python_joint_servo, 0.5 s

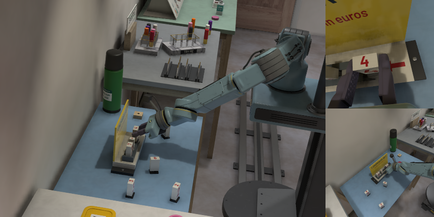R joints -80 79 -49 96 36 -14 -134, 571 396 72, 84 3 -54, 3 -100 0, 29. Torso joints 528. Camera 280 2031 1053, 11 -87 -47, -98 -18 9
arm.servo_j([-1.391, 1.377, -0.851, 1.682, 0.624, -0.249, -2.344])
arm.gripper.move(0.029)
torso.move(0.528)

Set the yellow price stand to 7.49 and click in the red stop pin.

arm.servo_j([-1.430, 1.424, -0.906, 1.599, 0.634, -0.136, -2.353])
arm.gripper.move(0.019)
